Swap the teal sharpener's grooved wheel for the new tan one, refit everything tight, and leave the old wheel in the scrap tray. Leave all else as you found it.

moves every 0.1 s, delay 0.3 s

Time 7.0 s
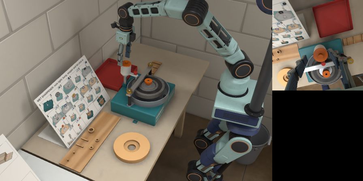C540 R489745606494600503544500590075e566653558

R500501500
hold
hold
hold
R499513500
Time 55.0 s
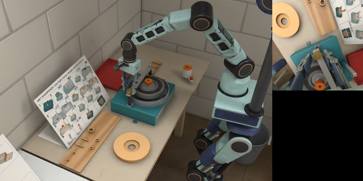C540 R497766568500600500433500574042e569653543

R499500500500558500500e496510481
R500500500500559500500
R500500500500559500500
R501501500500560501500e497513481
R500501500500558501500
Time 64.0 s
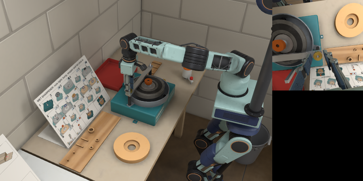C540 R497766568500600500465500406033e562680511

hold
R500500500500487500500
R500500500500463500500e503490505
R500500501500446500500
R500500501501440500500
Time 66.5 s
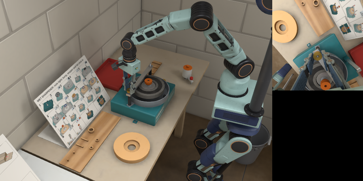C540 R497766568500600500415500553028e569652546

R501499502500440500500
R501499502501441500500
R501499502501441500500
R501499502500441500500
R501499502500455499500
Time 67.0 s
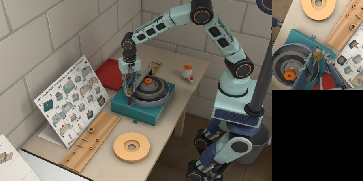C540 R497766568500600500416500446028e571649555

R500499501501478499500
hold
R500499501500500500500
hold
hold
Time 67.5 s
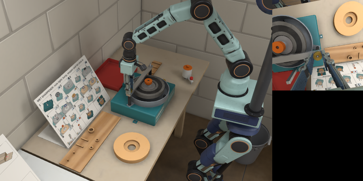C540 R497766568500600500466500406028e571649561

R500499501500500500514
hold
hold
hold
R501501500500514500500
R501501500500538500500
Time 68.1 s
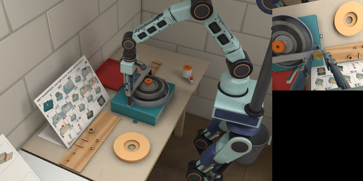C540 R497765568500600500466500406042e571649561

R500500499500554500500
R500500499500558500500e498503483
R500500500500560500500
R500500500500559500500
R499500500500559500500e498503483
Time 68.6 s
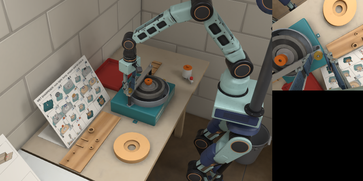C540 R497765568500600500419500441042e571649556

R499500500500559500500
R500500500500559500500
R501500500500560501500e499505482
R500500500500559501500
R500500500499559500500
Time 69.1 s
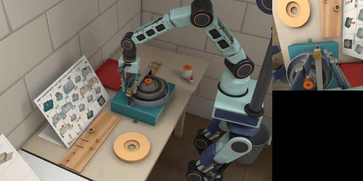C540 R497765568500600500412500547042e570651547

R500500500499559500500e496508482
R500500500500559500500
R500501499500559500500
R500500500500558500500e496510481
R500500501500560500500
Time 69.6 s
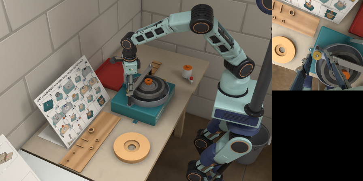C540 R497765568500600500506500600042e569655537

R500500499500560500500
R500501500500559501500e497513481
R500500500500560501500
R500500500500560500500
R500500500499559500500e495517483
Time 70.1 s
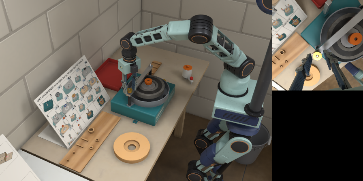C540 R497765568500600500592500539042e567661527

R500501500500560500500
R500501499500560500500
R500500500500559501500
R500500501500558501500e496518485
R500501500500559500500
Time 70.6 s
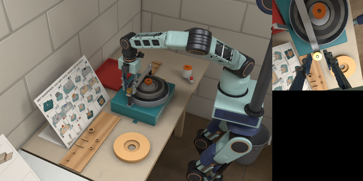C540 R497765568500600500574500433042e564670518

R500501499500559500500
R500500500500547500460
R500500500500521500460
R500500500500506500460
R500500500500500500465
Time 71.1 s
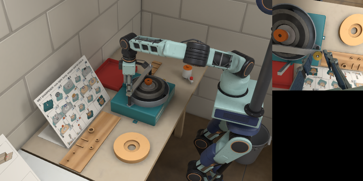C540 R497765568500600501475501403042e562678512

Re499503499
hold
R500500500500487500500
R501500501500463500500
R500500501500446500500e504484510
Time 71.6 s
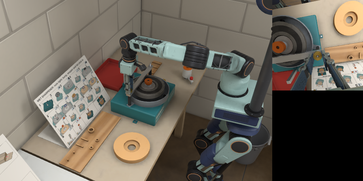C540 R497765568500600500465500406028e562679512

R500500501500441500500
R500500500500440499500
R500500500500441499500e504483513
R501500500500440500500
R501500500500441500500
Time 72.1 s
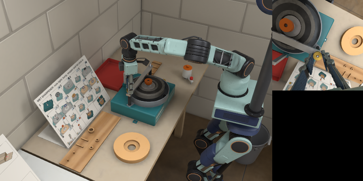C540 R497765568500600500543500410028e564671517

R501500500500440499500e504486516
R501500500500440499500
R501500500500441499500
R501500500500441499500e503487517
R501500500500441499500
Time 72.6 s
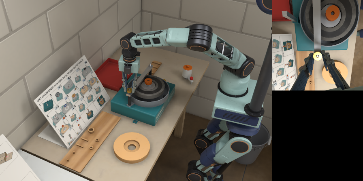C540 R497765568500600500600500501028e566662526

R501500501500441499500
R501500501501441499500e503491517
R501500501501441499500
R501500501501440499500
R501500501501440499500e502493516
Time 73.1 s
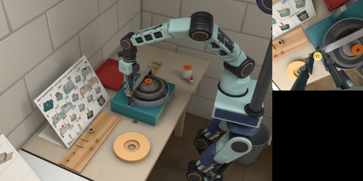C540 R497765568499600500543500590028e568655536

R501500501501440499500
R501500501501440499500
R501500501501440500500e503495516
R501500501500441500500
R501499501501441500500
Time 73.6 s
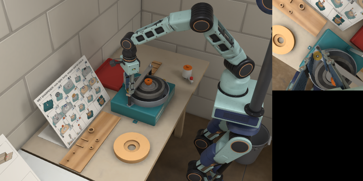C540 R497765568500600500437500577028e570651546

R501499501501441500500e503496514
R501498501501440500500
R501497501500440500500
R501497501500441500500
R501496501501441500500e502498512
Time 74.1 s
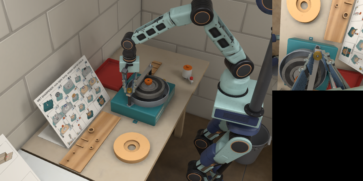C540 R497765568500600500403500477028e571649554

R501496501501453500500
R501496501500478500500
hold
R500500501
hold
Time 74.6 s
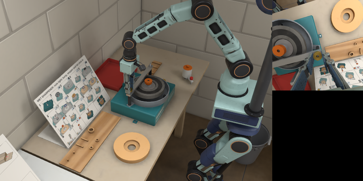C540 R497764568499600500465500406028e572648561

R500493501
R500481500
R501475497500505500500
R502481490500511499500
R502495482500521499500
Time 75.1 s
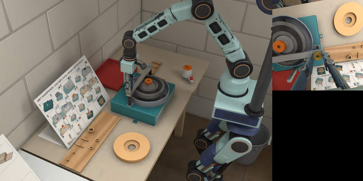C540 R497762568499600500466500406028e574647561

R502512475500532500500
R503527471500543500500
R503537471500550500500e488511473
R502543473499554500500e485515470
R502545478500555501500
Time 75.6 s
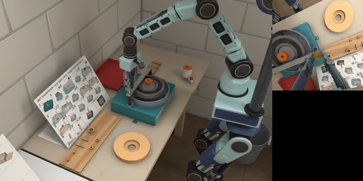C540 R498759560500600500432500427028e574647554

R502547483500556501500
R502549487500556501500
R501547491499552500500e481527475
R501545494499547500500
R500538497500534501500
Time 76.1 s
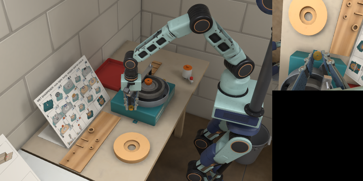C540 R499784547500600501402500520028e564658539

R500532499500519501500
R500525499500507501500
R500519499500502500500
R500511500500501500514
hold
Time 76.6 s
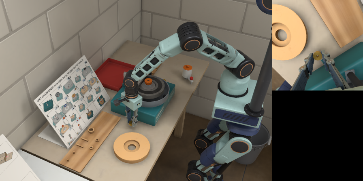C540 R500805545500600500433500575028e556671532

hold
R500500500
hold
hold
hold
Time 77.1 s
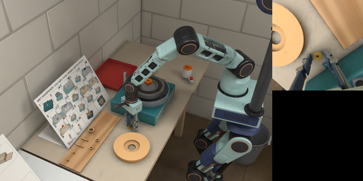C540 R500809545500600500434500575042e555672532

hold
R500486500500501500500
R500470500500506500494
R500457500500521500500
R500451500500537500500e524480485
R500448499500548500500e526482482
R501450500500554500500e524486483
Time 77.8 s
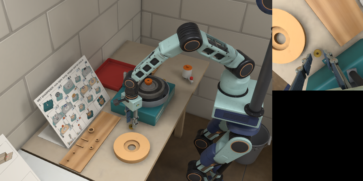C540 R500798545500600500445500584036e560666531

R500449503500557500500e522488486
R501451508499558500500e519490489
R503459521499557499500e512493494
R505467534500557499500e505496498
R506476544500557499500e499500500
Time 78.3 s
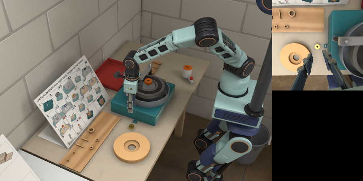C540 R500771547499600500541500591036e573657523

R507484548500557500500e494505502
R508489550500558500500e489508503
R508492549500554500500e486510504
R507497546500545500500
R507504540501533500500
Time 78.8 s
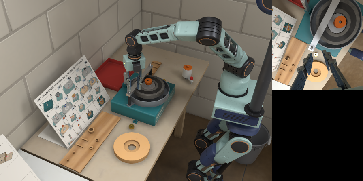C540 R503758569500600500600500507036e573658524

R505510528501518500500
R503513516500507500500
R501509506
R500503501501500500500
hold
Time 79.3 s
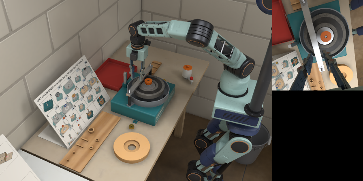C540 R506761587500600500590500456036e565662528

R500500500
R500502500
R499511501
R499519501
R499521501
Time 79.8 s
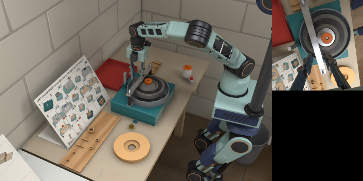C540 R506762587500600500590500456036e565663528

R500517500e493509498
R500509500500500500500
hold
hold
R500500500500500500464
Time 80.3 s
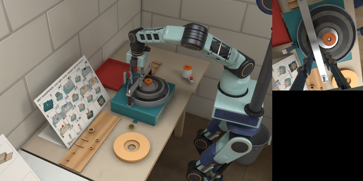C540 R506770588500600500590500456036e561667528

R500500500
hold
hold
hold
hold
hold
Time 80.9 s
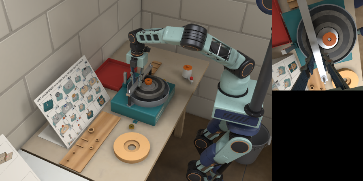C540 R506770588500600500590500456023e561667528

hold
R500494500
R500489500
R500485500
R500485500
